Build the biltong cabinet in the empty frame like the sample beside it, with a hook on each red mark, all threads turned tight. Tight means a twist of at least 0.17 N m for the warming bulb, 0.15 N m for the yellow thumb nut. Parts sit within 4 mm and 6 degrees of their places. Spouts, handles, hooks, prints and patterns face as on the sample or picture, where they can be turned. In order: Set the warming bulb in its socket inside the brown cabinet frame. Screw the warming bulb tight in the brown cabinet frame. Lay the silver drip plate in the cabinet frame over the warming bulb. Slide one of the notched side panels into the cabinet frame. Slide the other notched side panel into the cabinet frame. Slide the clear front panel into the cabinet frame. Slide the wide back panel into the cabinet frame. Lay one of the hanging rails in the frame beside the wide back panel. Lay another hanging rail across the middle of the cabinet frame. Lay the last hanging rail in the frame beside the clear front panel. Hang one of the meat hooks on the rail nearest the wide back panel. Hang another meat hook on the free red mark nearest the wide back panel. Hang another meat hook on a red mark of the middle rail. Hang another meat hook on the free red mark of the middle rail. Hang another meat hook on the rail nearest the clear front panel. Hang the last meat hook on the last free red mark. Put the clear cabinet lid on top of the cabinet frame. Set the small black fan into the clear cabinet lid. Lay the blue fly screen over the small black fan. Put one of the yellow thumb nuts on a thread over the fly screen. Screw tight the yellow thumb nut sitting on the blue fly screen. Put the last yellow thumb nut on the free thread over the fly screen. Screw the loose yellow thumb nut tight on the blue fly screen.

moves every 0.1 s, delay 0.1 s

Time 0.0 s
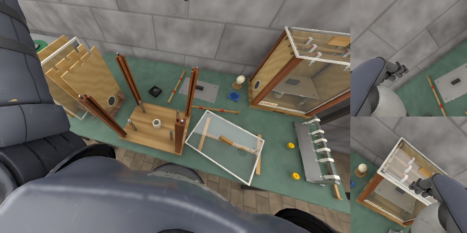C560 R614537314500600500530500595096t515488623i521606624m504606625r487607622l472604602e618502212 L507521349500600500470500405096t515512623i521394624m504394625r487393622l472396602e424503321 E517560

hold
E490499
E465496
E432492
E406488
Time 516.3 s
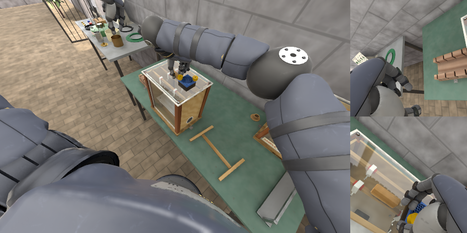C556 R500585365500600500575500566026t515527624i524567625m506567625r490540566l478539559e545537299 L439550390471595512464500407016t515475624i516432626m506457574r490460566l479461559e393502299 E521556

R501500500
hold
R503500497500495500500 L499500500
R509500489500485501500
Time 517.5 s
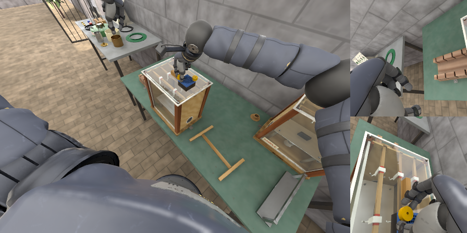C556 R502585361500600499466501594026t515526624i524567625m506567625r490540566l478539559e578540295 L439549390471595512464501407016t515475624i516432626m506457574r490460566l479461559e393502299 E521556

R500500500500458501500
R499500501500466501500
R499500501500476500500
R499500500501488500500
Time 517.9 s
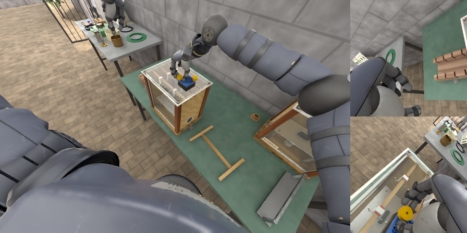C556 R502585361500600499421500562026t515526624i524567625m506567625r490540566l478539559e580548295 L439549390471595512464500407016t515475624i516432626m506457574r490460566l479461559e393502299 E521556

hold
R501500499500500500500
hold
R500500500
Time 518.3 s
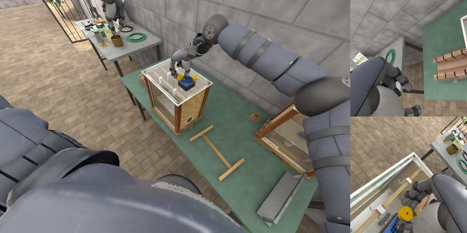C556 R502585361500600500417500556026t515526624i524567625m506567625r490540566l478539559e579550295 L439549390471595512464501407016t515475624i516432626m506457574r490460566l479461559e393502300 E521556

Rt500504500i500495500m500495500
hold
Rt500501500i500494500m500495500
Rt500499500i500494500m500495500
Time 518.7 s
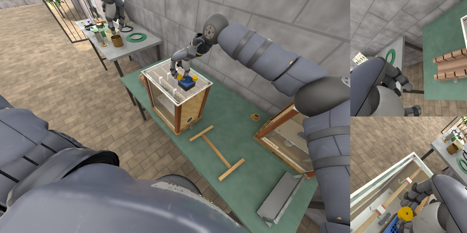C556 R502585361500600499417500556020t515528624i524563626m506563625r490540566l478539559e579550295 L439549390471595512464500407016t515475624i516432626m506457574r490460566l479461559e393502300 E521556

Ri500494500m500495500
Rt501511497i499496498m500497498r500500499
R501500500500503500500t502524493i498491496m500492496r500500497l501501498
R502500499500510500500t504534487i497487494m499488493
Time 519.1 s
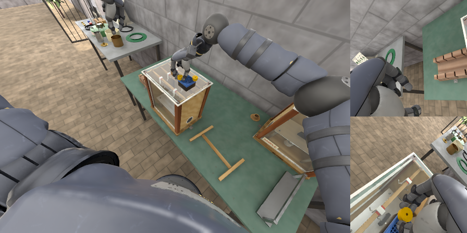C556 R502585361500600499418500557017t515528624i524559625m506560625r490540566l478539559e579550295 L439550390471595512464500407016t515475624i516432626m506457574r490460566l479461559e393502299 E521556

R501499500500519500500i497486494r500500497l501501497e506488497
R501499501500529500500i497484493m499485493r500500497
R500499501500536500500r500500497l500500498
R501499501500539499500r500500497l500500498
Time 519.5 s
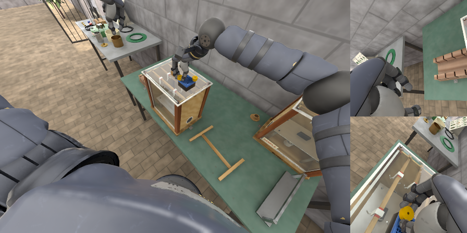C556 R502586361500600499441500580013t510531623i525559625m505560625r490540562l479540556e581546295 L439550390471595512464501407016t515475624i516432626m506457574r490460566l479461559e393502300 E521556

R502499502500539499500t511530488i496486495r500500497l500500498
R503499502501539500500e481483504
R503499501500540500500t517530488m501484492r500501497l500501498
R501499500500539500500i496485494m501488494l500501498 L502499500
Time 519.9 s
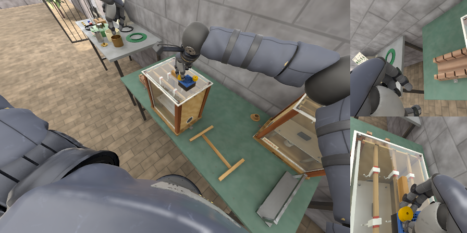C556 R503585362500600500493500600010t506533623i525559625m505557624r490540559l479540554e576538295 L439550390471595512464500407016t515475624i516432626m506457574r490460566l479461559e393502300 E521556

R500499500500539500500t517529488i495483493l500501498
R499499499500539500500t519529488i495482492m499490495r499501499e464494506
R495499500500536500500t511529488i497482493m499492497l500501499 L498500500
R495499500499528499500
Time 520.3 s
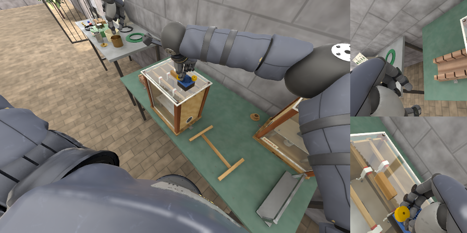C556 R504585362500600500549500587000t507538622i523558625m506548619r490541557l478541552e563535298 L439549390471595512464500407016t515475624i516432626m506457574r490460566l479461559e392502300 E521556

R493499501499518500500i497483494m500495499r500502499
R493499501500509500500t511524490m500493498
Rt512523490i495485494m500491496 L498501500
Rt513524489i496484493m499490495
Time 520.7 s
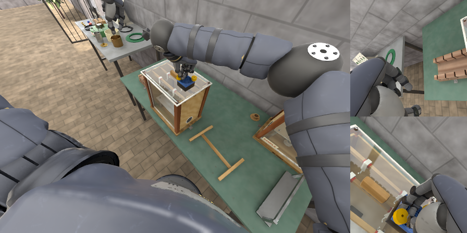C556 R504585361500600501568499573000t505542621i524554625m506552623r490543556l478542551e555535299 L439549390471595512464500407016t515475624i516432626m506457574r490460566l479461559e392502300 E521556

Rt513525489i496483493m499488494
R498500500500500500500
Ri492485494
Rt511526488m496488494
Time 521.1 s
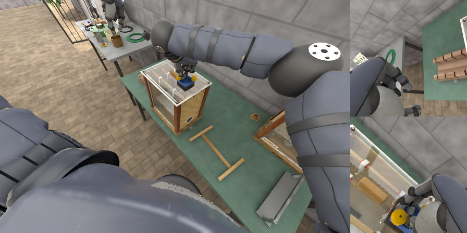C556 R505585361501600501569498572000t508543621i528551625m509552623r490543556l478542551e555535299 L439549390471595512464500407016t515475624i516432626m506457574r490460566l479461559e392502300 E521556

Ri493486494m496487494
R494501500i496485493
R495501500i496484493 L500500501
hold
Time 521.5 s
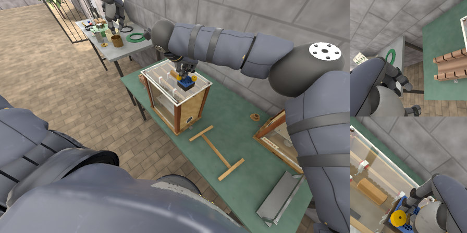C556 R505585362501600502569498572000t508546621i522549624m509554625r490543556l478542551e555535299 L439549390471595512464500407016t515475624i516432626m506457574r490460566l479461559e392502300 E521556

hold
R490501497499500501500t509518490i497490495m496487493r500500501
R487501497498501501500t507502497i499502499m497497497r500499502l500500502 L497500498
R486501497498503501500t506483502i500515501m498510500r500499505l501497505
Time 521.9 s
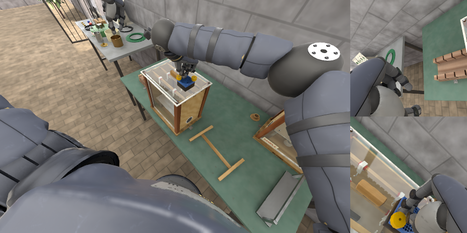C556 R505585362501600501570499571000t510547620i524547624m509555625r490543556l478542551e554535299 L439549390471595512464500407016t515475624i516432626m506457574r490460566l479461559e392502300 E521556

R487501497499504501500t505475503i501519501m499515501r500498505l501497507
R489501498500504501500t506469505i500519501r500499504
R489502497499503501500t508466507i500510501m499507501l500500504
Rt509464508i499503500r500500502l500500502
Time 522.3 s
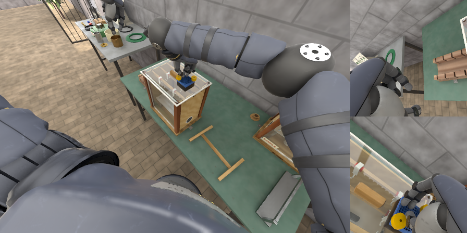C556 R505585362501600501576499565010t509544616i524568625m508570626r490541562l479539558e551536299 L439549390471595512464500407016t515475624i516432626m506457574r490460566l479461559e392502299 E521556

R486503495499499501500t511462508m499500500r500500502
Rt513462507r500500502
Rt515462506m500499499r500500502
R483504494t510478507i500497500m500494499r500499502
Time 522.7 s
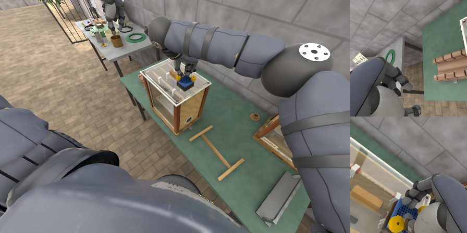C556 R506584363501600501577499564015t511540619i523569625m507571626r490541564l478539559e550536299 L439549390470595512464500407016t515475624i516432626m506457574r490460566l479461559e391502299 E521556

R482503495t505487506i500490500m500491499
R482501495t504489506m500494500
R484497496t504489506i500496500m500495500
R487493497t505489506i500498500m500495500
